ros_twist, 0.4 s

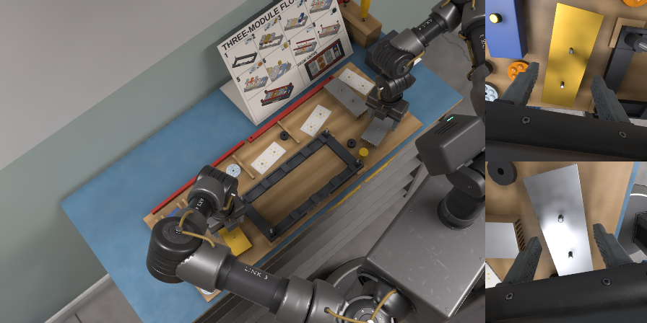R 363 -348 56, 0 0 -100, -100 -7 0, 69. L 505 198 78, 0 0 -100, -29 -96 0, 69. Base. Camera 65 467 1499, 34 -28 -90, -76 -64 -9

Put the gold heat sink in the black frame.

right_twist: {linear: {x: -0.002, y: 0.001, z: -0.028}, angular: {x: -0.01, y: -0.03, z: 0.00}}
right_gripper: {position: 0.029}
left_twist: {linear: {x: 0.000, y: 0.000, z: 0.000}, angular: {x: 0.00, y: 0.00, z: 0.00}}
left_gripper: {position: 0.069}
cmd_vel: {linear: {x: 0.000, y: 0.000}, angular: {z: 0.000}}
